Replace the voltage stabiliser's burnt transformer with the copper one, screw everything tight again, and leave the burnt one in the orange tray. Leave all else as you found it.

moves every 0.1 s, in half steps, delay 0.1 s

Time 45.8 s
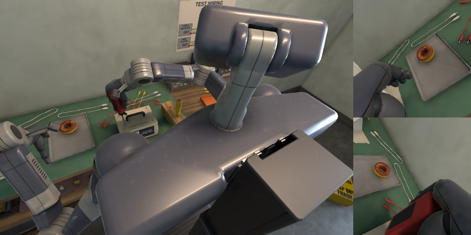C547 R452626388492600506411490545036t516513624i521564627m504564627r488555622l472556609e541603416 L394642339500600500548500413096t515512623i521394624m504394625r488393622l472395602e432651276

R577494536e578510531
R579500539e578516525
R577500538498500500500e582518520 L502500500
R575502536e580520514
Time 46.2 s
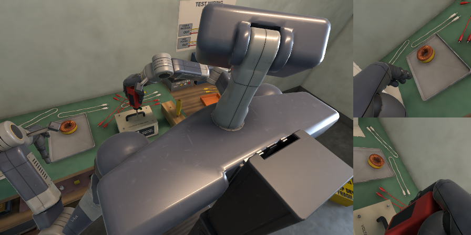C547 R467626396491599506411489544036t516513624i521564627m504564627r488555622l472556609e554605421 L394642339500600500548500413096t515512623i521394624m504394625r488393622l472395602e432650276

R570498533500500500500e573518508
R558500525e564516505
R543500520
R522498510
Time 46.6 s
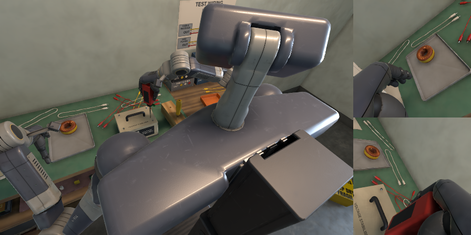C547 R481626403491599506411489544036t516513624i521564627m504564627r488555622l472556609e573610423 L394642339500600500549500413096t515512623i521394624m504394625r488393622l472395602e432651276

hold
R502498498
hold
hold
